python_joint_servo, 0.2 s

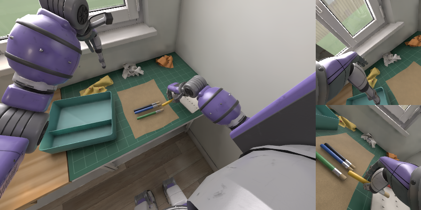R joints 13 35 -11 107 27 -62 14, 433 -263 53, 0 0 -100, 99 12 0, 10, tips 15 33 124, 24 58 125, 7 58 125, -10 43 56. L joints 73 7 -43 85 21 -97 42, 582 11 306, 0 0 -100, -100 0 0, 96, tips 15 12 123, 21 -106 124, 4 -106 125, -13 -107 122. Torso joints 518. Base. Head -23 56. Camera 94 -28 601, 51 -22 -83, -40 -92 0
right.servo_j([0.222, 0.615, -0.199, 1.866, 0.463, -1.074, 0.237])
right.gripper.move(0.010)
right.move_thumb(0.015, 0.033, 0.124)
right.move_index(0.024, 0.058, 0.125)
right.move_middle(0.007, 0.058, 0.125)
right.move_ring(-0.010, 0.043, 0.056)
left.servo_j([1.280, 0.125, -0.749, 1.479, 0.371, -1.701, 0.732])
left.gripper.move(0.096)
left.move_thumb(0.015, 0.012, 0.123)
left.move_index(0.021, -0.106, 0.124)
left.move_middle(0.004, -0.106, 0.125)
left.move_ring(-0.013, -0.107, 0.122)
torso.move(0.518)
base.move(0.000, 0.000, 0.000)
head.move(-0.409, 0.983)

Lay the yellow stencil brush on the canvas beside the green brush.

right.servo_j([0.197, 0.533, -0.244, 1.953, 0.317, -1.145, 0.329])
right.gripper.move(0.000)
right.move_thumb(0.016, 0.043, 0.121)
right.move_index(0.023, 0.052, 0.123)
right.move_middle(0.006, 0.055, 0.123)
right.move_ring(-0.010, 0.042, 0.057)
